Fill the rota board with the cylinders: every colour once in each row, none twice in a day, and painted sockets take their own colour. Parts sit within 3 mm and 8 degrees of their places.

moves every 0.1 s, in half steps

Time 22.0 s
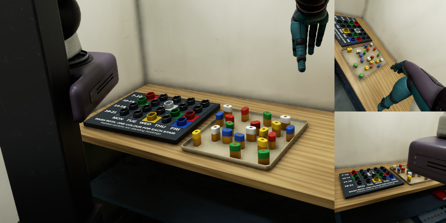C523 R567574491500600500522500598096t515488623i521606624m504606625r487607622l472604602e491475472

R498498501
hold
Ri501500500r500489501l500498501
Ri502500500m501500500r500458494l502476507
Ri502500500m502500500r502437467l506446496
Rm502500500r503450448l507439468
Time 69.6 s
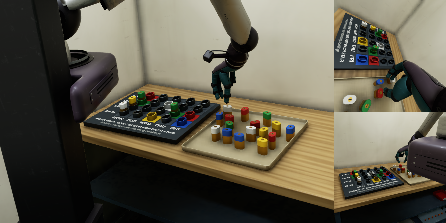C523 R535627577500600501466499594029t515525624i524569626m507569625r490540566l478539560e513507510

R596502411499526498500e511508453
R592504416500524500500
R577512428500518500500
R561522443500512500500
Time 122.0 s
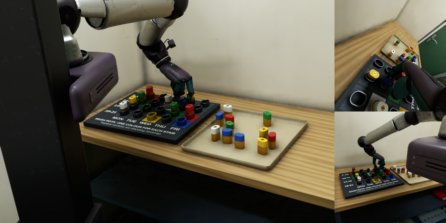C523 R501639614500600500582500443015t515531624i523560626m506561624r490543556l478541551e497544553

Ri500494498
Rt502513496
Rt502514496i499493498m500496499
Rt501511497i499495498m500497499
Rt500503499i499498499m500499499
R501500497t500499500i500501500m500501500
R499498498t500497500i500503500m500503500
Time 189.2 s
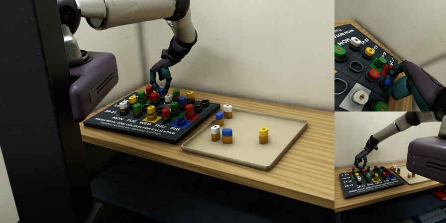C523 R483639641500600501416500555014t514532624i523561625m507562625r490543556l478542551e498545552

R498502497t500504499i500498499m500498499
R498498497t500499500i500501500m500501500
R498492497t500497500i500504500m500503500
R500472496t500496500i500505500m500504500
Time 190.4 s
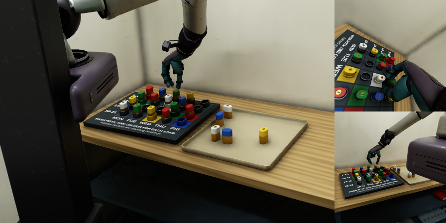C523 R496627617500600500440500580027t514526624i524568626m507568625r490541563l478540557e512524528

R556498387500546500500
R555498388500546500500r500500502l500500501
R556498387500546500500t501499501
R556498387500546500500i500501500l501500501
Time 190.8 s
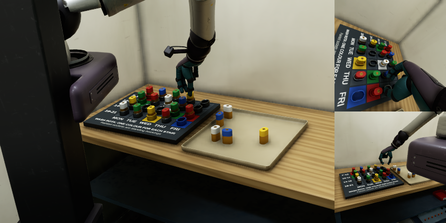C523 R506627597500600500465500594027t515525624i524568626m507568625r490541565l478540558e516516511

R556498387500546500500
R555500388500546500500
R556498389500546500500l500499501
R555500388498546501500
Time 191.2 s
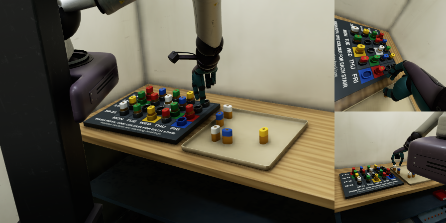C523 R517627578500600500493500600028t515525625i524569626m507568625r490541566l479539559e516510494

R556498387498546501500
R555500388499546498500
R555504392499544498500
R545514406500536500500
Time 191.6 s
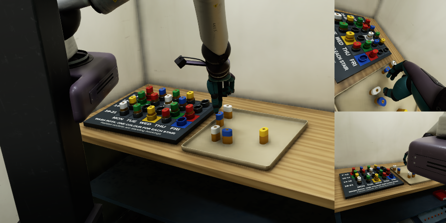C523 R527627559500600500520500598028t515525625i524569626m507568625r490541566l479539560e514506480

R536524423500524500500
R523532450500512500500
R513536473
R505530490
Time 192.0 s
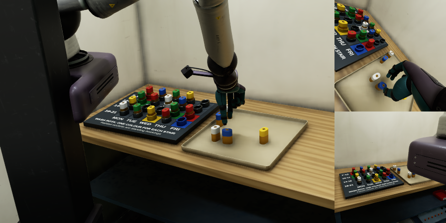C523 R531633550500600500528500596028t515525625i524569626m507568625r490541566l479539560e513510472

R500522496
R499512498
hold
hold
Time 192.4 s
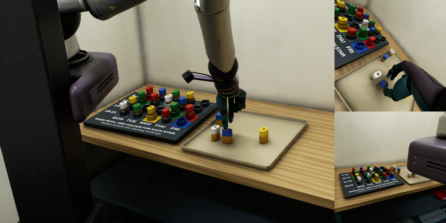C523 R531635550500600500528500596028t515525625i524569626m507568625r490541566l479539560e514513471

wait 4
R497500502
hold
hold
R497498499
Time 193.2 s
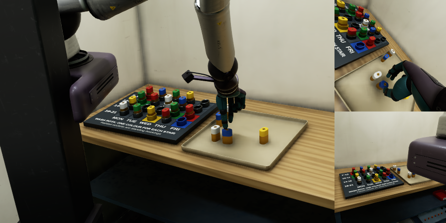C523 R531635550500600500528500596028t515525625i524569626m507568625r490541566l479539560e514513472

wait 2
R497510499
R497522499
R497532499
R497532499
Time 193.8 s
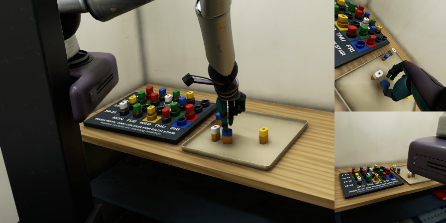C523 R531638550500600500528500596028t515525625i524569626m507568625r490541566l479539560e515516472

R497526499
R498520501
R498512501
hold
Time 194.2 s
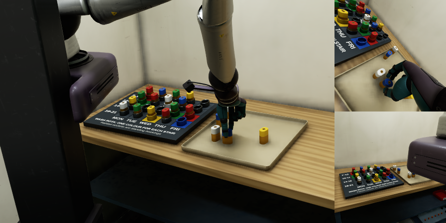C523 R531643550500600500528500596028t515525625i524569626m507568625r490541566l479539560e516520472

hold
hold
Rt500507500i500494500m500496501
hold
Ri500494499m500495500
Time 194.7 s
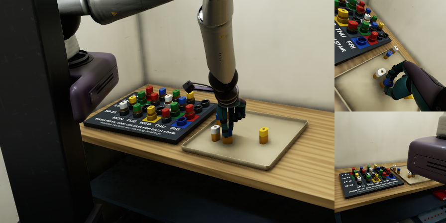C523 R531643550500600500528500596020t515530625i524564626m507566626r490541566l479539560e516520472

Rt500502499i500498499m500498499
Rt500508497i499496498m500496498r500500499l500500499
Rt501515495i499493498m499494497r500500497l501500497
R499494498t502519494i499491498m499492497
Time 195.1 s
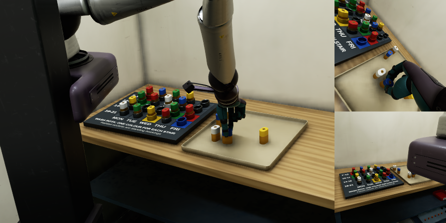C523 R531643550500600500528500596015t515532624i524563625m506563625r490541565l479539559e516520472

R499476498t502520493i499490497m499491496r500500497l501501497
R497450499i498489497r500500497l501500497
R491422508500496500500t502518494m500491497l500500498
R485406517500488500500t502517494i498490497m500492497r500500497l500500498
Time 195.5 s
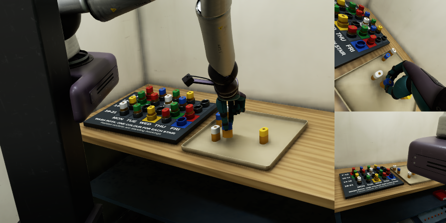C523 R531636551500600500527500596014t515533624i524562625m506563625r490540561l479539555e514514472

R469416534500476500500l500500498
R455436549500464500500t502516495i499491497m500493497r500501497l500501498
R445462563500456500500t502515495i499492497l500501498
R439478572500452500500t502514496m500494498r499501498
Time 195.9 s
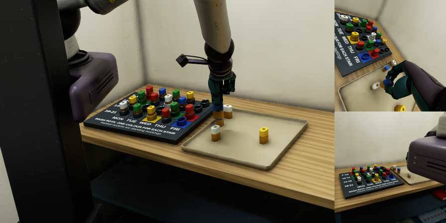C523 R525624558500600500509500600014t515533624i524562625m506563625r491541558l479540552e512505475

R438488574500452500500t502513496i499493498l500501499
R435494574500452500500r499501499
R435496574500452500500l500501499
R435498574500452500500r500501499
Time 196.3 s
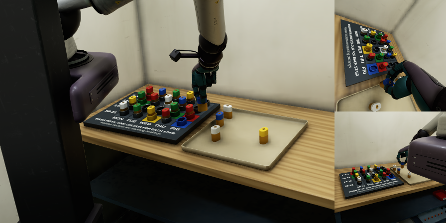C523 R514623571500600500479500598015t515533624i524562625m507563625r490542557l478541551e515508484

R437496573500452500500
R435496574500452500500t501512497m499495498r500501499
R435496574500454500500e507522576
R435496574500454500500e504522578
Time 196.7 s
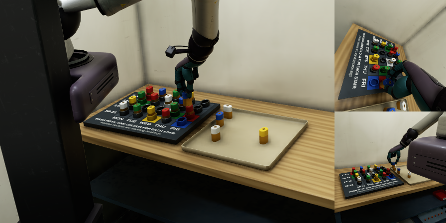C523 R503622584500600499452501588015t515533624i524562625m506563625r490543556l478542551e517512496

R434496572501452502500t501511496i499494498m500495498e502530579
R436496571501452502500
R436496571500452500500t501510497m500496498
R437498573502454499500t502511497m500495498
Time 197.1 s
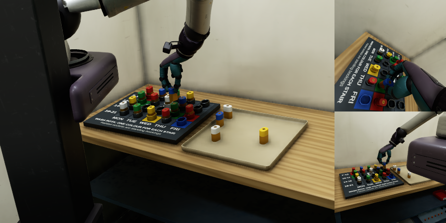C523 R492622597500600500429500571015t515532624i524562625m506563625r490543556l478542551e517518510

R439502569502462499500t502514496i498493498m500494498
R445510563500470500500
R456518547500482500500t502515496i499492498
R471526530t501514496
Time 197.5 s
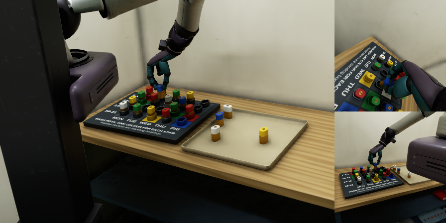C523 R482624609500600500416500555015t515533624i523562625m506563625r490543556l478542551e514523524

R484526512t501513496
R495520503t501512496
R497512499t501511497i498493498m500495498
Rt501510497i498494498
